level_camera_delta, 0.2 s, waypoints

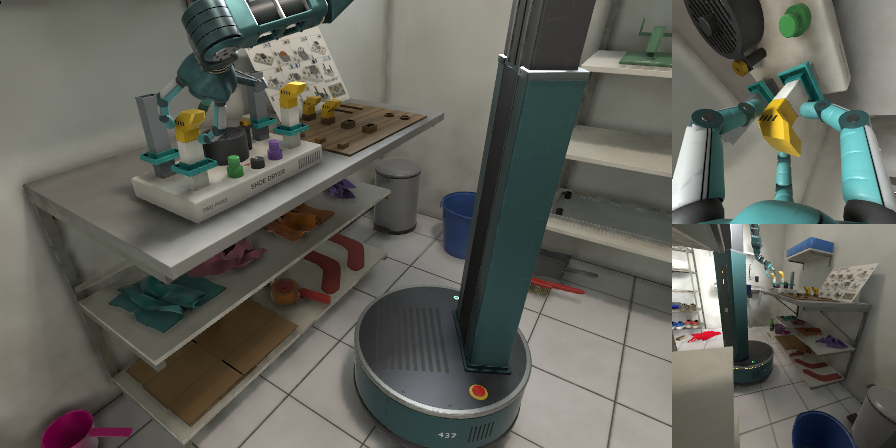R -273 219 753, -50 81 30, -16 25 -95, 53, tips 0 -36 153, 26 15 151, -33 19 153. Base. Camera 1199, -1 50 86, 100 2 0

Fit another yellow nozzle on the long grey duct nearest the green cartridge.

R500500500500500500502t500500500i504502501m502500500 B500500500
